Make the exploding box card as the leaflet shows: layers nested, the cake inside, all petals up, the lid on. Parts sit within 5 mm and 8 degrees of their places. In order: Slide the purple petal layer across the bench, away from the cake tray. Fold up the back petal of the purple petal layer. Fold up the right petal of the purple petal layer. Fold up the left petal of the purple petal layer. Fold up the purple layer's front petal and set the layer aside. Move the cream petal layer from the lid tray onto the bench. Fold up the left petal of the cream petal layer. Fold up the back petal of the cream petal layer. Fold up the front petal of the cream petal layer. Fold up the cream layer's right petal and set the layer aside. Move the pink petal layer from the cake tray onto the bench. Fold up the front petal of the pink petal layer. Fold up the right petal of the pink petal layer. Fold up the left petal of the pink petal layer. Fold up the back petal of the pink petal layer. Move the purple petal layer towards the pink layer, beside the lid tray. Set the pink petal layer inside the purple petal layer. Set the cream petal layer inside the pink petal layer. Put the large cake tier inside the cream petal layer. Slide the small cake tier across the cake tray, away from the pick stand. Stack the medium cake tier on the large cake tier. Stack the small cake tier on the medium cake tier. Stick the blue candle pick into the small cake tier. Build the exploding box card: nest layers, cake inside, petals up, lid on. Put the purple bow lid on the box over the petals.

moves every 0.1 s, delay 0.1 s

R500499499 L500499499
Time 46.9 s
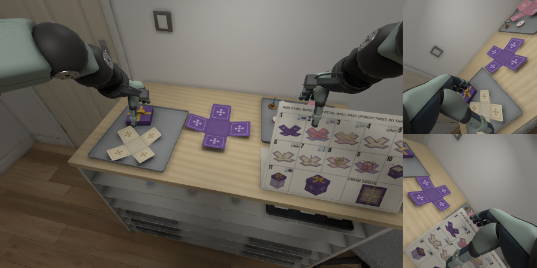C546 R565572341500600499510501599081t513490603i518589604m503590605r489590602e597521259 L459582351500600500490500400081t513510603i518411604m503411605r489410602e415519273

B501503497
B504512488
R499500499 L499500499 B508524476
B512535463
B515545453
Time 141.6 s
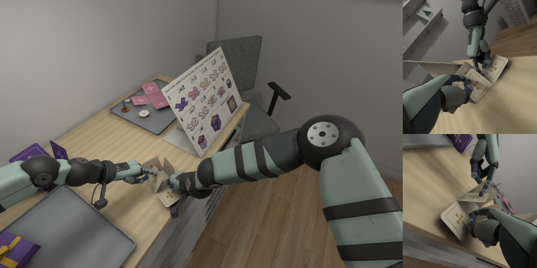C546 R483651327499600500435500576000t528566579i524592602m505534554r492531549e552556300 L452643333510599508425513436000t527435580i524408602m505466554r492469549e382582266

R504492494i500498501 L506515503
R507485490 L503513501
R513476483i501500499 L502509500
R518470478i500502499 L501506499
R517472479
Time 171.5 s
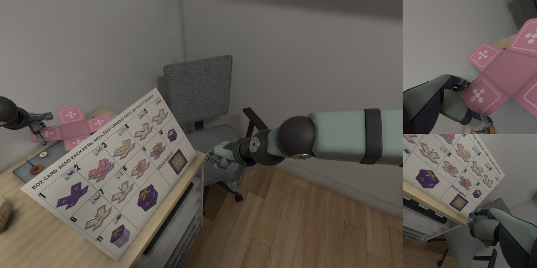C546 R516615327500600500437500577000t528566579i524593602m505534554r492531549e589534281 L364615361495600497554500416075t516503605i519413605m502419605r489418604e388572277

L510470494
L507480496
L504490498
L502496498
hold
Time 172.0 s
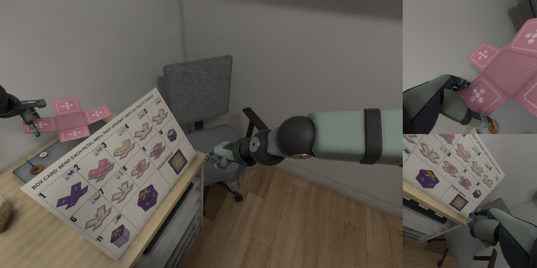C546 R516615327500600500437500577000t528566579i524593602m505534554r492531549e589534281 L367606360495600497554500416075t516503605i519413605m502419605r489418604e388569278

hold
hold
B495502500
B487506501
B477511502
B468515503
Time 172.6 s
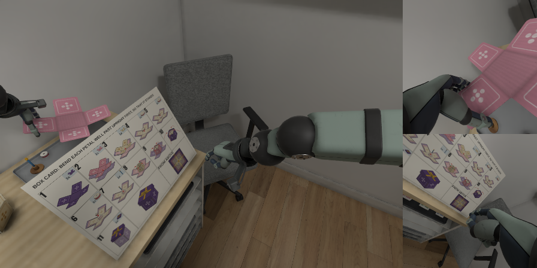C546 R516615326500600499437500577000t528566579i524593602m505534554r492531549e587533278 L366606359495600496554500416075t516503605i519413605m502419605r489418604e386569275

B459519504
B453522505
L501499499 B446525505
B442527505
B438528505
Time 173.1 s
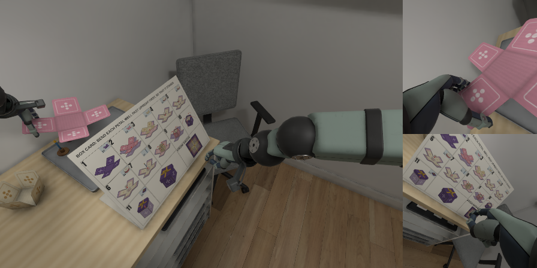C546 R516615327500600500437500577000t528566579i524593602m505534554r492531549e588533281 L366606359495600497554500416075t516503605i519413605m502419605r489418604e388569277

B436529506
B435530506
B436530506
B438529506
B442527506
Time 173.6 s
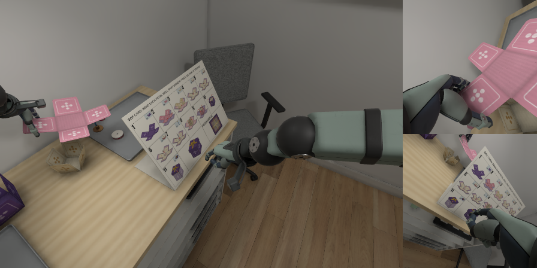C546 R516615327500600500437500577000t528566579i524593602m505534554r492531549e589534282 L367606360495600497554500416075t516503605i519413605m502419605r489418604e389569278

B448524505
B454521504
B461518503
B469514503
B478510502
